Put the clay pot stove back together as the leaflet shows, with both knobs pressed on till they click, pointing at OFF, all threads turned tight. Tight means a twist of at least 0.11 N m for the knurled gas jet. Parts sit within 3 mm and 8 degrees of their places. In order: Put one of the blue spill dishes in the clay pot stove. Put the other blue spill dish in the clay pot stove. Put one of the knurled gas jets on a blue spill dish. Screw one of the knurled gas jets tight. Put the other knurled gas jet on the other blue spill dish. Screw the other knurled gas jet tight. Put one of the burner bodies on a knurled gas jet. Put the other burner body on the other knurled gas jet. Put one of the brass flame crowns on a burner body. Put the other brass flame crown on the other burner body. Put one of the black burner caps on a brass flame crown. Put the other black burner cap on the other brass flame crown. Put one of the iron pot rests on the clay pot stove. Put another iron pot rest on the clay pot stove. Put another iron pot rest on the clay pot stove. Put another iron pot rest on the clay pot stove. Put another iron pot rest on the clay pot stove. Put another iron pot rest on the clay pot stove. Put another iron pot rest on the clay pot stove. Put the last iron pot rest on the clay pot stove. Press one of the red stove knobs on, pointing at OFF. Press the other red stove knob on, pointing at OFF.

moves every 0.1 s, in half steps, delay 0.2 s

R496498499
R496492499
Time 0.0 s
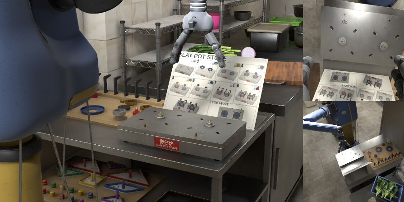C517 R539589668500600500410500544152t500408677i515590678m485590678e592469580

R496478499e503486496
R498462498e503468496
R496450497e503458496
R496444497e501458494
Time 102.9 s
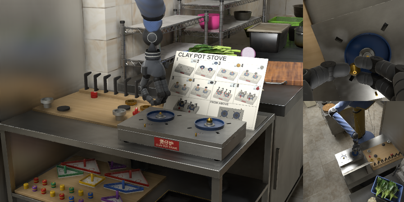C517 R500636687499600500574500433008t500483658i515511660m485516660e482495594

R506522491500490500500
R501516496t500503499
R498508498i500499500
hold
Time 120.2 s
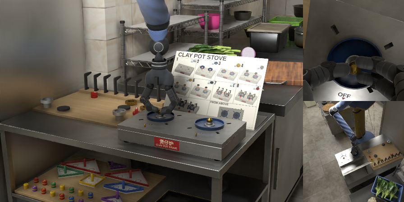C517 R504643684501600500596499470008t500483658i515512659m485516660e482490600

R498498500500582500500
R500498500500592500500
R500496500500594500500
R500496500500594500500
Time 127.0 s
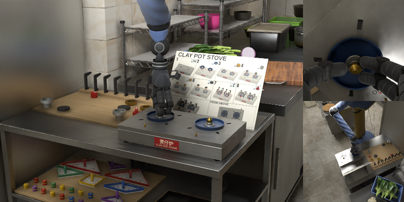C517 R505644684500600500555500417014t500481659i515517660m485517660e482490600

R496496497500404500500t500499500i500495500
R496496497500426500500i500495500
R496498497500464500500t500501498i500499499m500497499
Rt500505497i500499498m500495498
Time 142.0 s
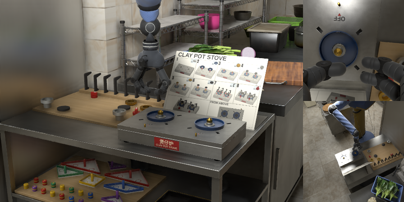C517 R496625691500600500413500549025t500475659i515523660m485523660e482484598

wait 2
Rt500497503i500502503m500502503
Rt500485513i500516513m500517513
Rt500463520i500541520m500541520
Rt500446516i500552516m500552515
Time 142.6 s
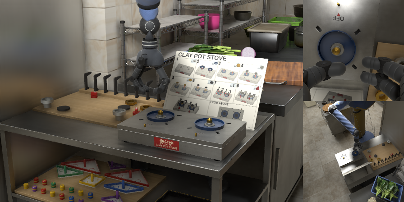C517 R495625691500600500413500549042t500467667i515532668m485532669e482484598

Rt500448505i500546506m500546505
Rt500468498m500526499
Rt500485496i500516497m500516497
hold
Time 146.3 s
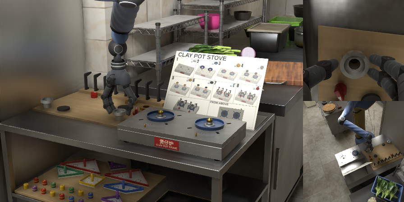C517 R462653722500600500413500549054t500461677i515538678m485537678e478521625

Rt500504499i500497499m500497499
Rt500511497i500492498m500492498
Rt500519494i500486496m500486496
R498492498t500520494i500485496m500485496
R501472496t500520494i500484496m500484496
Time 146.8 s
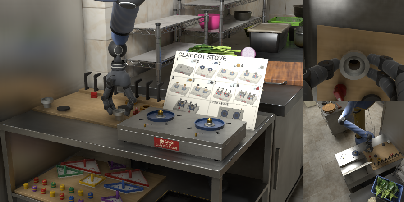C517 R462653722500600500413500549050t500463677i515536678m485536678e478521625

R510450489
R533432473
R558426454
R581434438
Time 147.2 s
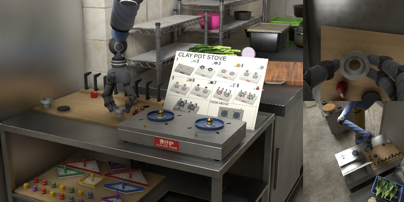C517 R466644719500600500413500549048t500464676i515535678m485535678e480515621

R592448429
R597460426
R599466424
R599470423
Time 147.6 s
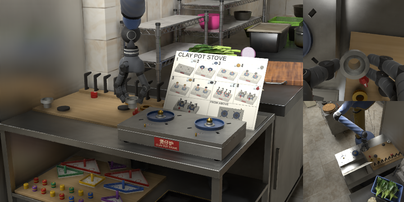C517 R485633705500600500413500549048t500464676i515535678m485534678e482498608

R599470423e499450457
R599470424e497462465
R599468423
R601468423
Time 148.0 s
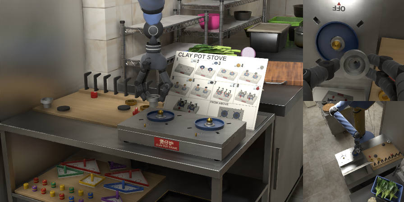C517 R507628689499600500413500549048t500464676i515535678m485534678e482485598

R597472424
R597472424
R597476424
R590486429500500498500
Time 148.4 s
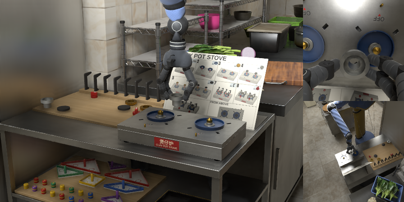C517 R526623675499600500413499549048t500464676i515535678m485534678e481477592

R579500437
R558518452
R540532468
R519534481
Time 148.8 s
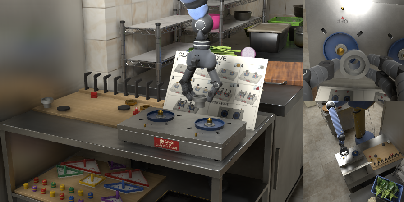C517 R546622661499600500413499549048t500464676i515535678m485534678e481476592

R505528493
R499518496
R496510497
R496504497
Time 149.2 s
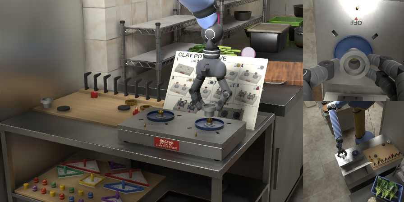C517 R550630658500600500413500549048t500464676i515535678m485534678e481480595

hold
R498496500
hold
hold
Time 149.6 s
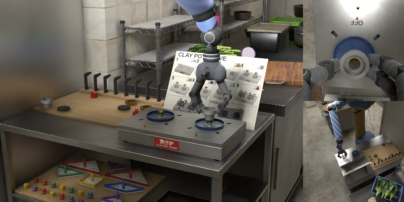C517 R550631657500600500413500549048t500464676i515535678m485534678e482480595

hold
hold
hold
R496496497
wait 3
R498494500498500502500
R500496502495500505500
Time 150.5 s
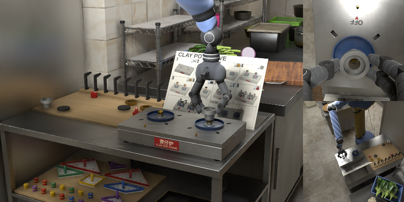C517 R550631658500600500413500549048t500464676i515535678m485534678e482480595

R500500502495500507500
R500504498
R498504498
R496506497
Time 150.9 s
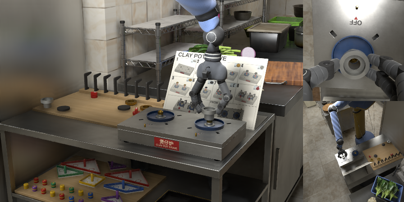C517 R550632658496600497413498549048t500464676i515535678m485534678e482485598

R496506497
R496506497
R498506498
R498504498
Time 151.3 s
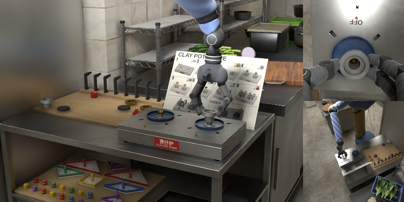C517 R550634658496600497413498549048t500464676i515535678m485534678e482486599

R498504498
R498504498
R496504497
R496504497
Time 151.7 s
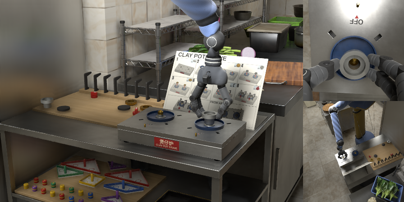C517 R550636658496600497413498549048t500464676i515535678m485534678e482487599

R496496497
hold
hold
hold
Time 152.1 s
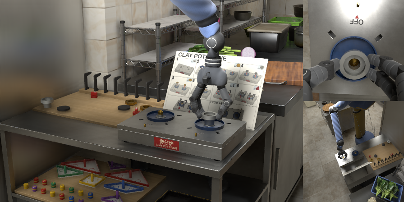C517 R550636658496600497413498549048t500465676i515536678m485534677e482487599

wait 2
Rt500517495i500485496m500488497
Rt500508498i500493499m500494499
R498498500t500499500i500501500m500501500
Rt500498500i500502500m500502500
Rt500497500i500503500m500503500
Rt500497500i500504500m500504500
Rt500493500i500506500m500507500
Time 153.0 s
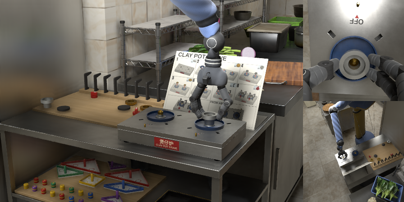C517 R550636658496600497413498549052t500462676i515538678m485536678e482488600

R496496497
Ri500503500
hold
hold
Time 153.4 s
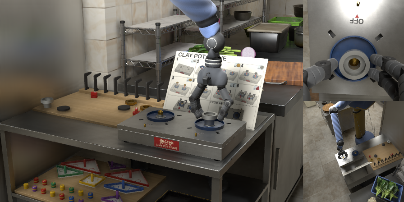C517 R550637658496600497413498549064t500456676i515543678m485542678e482488599

hold
R498474498
R494454501t500499500i500501500m500502500
R472454514500498500500
R440468531500494500500
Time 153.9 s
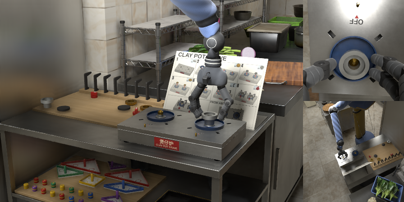C517 R550632658497600497413498549065t500455676i515543678m485543678e482484598

R417482552500490500500i500501500
R399492563502488500500
R390504568502486502500
R390504570500484502500
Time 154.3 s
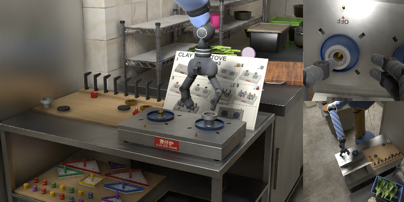C517 R537628667497600497410499544067t500454676i515544678m485544678e482480596

R388506569500484502500
R390504568502482500500
R390504568502480500500
R388506567502480500500
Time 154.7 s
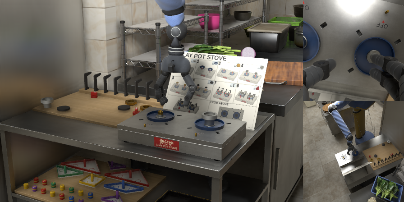C517 R513630682497600497406498533067t500454676i515544678m485544678e482484598

R388506567502480502500
R390506568502478502500
R392504568502478500500
R390504568502478500500
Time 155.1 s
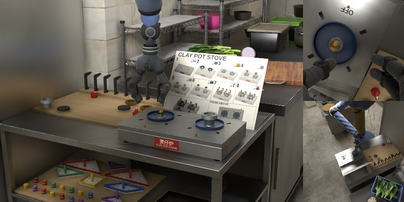C517 R489632697498600498402498518067t500454676i515544678m485544678e483493605

R388506567500476500500
R388506567500476500500
R390504570500478500500e487568569
R390504570502478500500e482568574
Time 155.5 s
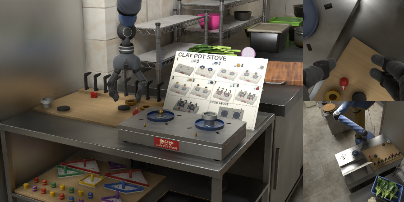C517 R463634714498600499400498499067t500454676i515544678m485544678e481508616

R388504571502476498500e478572577
R386508567500476498500e470576584
R388506569500478500500e466570588
R390506568500480500500
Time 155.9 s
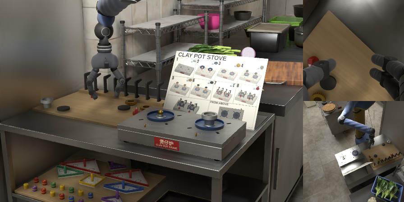C517 R439635729499600499402499481067t500454676i515544678m485544678e476523633

R390504568500480498500
R390504568502480498500e456536596
R390506568502480498500e456516600
R390504568500482498500e451510604
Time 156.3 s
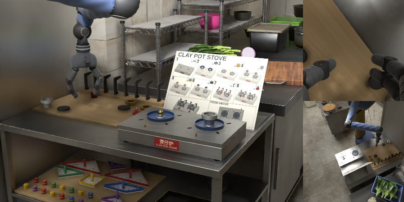C517 R418637743499600499405499468067t500454676i515544678m485544678e467535653

R390506566500484500500e445510603
R395506564500486500500e442506598
R404506558502488500500e447488591
R415508549502490500500e454468584
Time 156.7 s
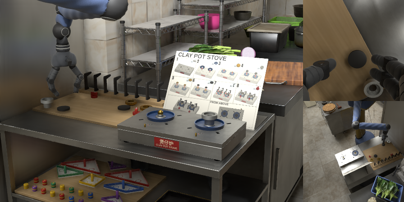C517 R392639760500600499411500455067t500454676i515544678m485544678e455536676

R433510540502492500500e460462573
R449512530500494500500e464468559
R467514517e478478535
R481516507e487490518
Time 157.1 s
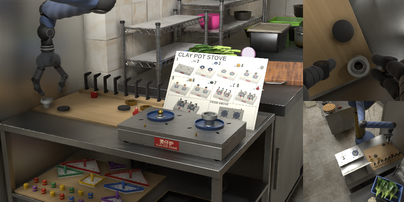C517 R378642768500600500414500450067t500454676i515544678m485544678e446529692

R494510501e497498504
Re500500500
hold
hold
